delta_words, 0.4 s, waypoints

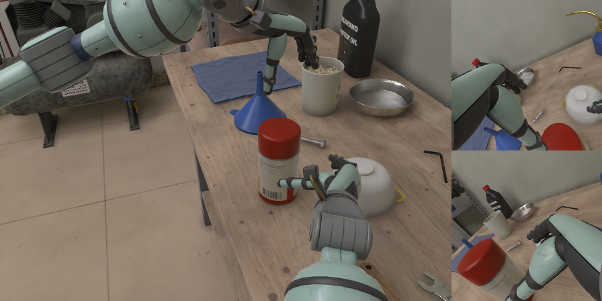R 126 464 541, -43 43 79, 88 0 48, 96, tips 16 -12 123, 21 104 125, 4 106 125, -12 107 121. L 97 317 640, 11 99 8, -80 14 -59, 96, tips 15 9 124, 21 -103 125, 4 -103 125, -12 -103 122. Camera 593, -4 60 80, 100 6 0

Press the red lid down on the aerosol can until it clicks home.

done
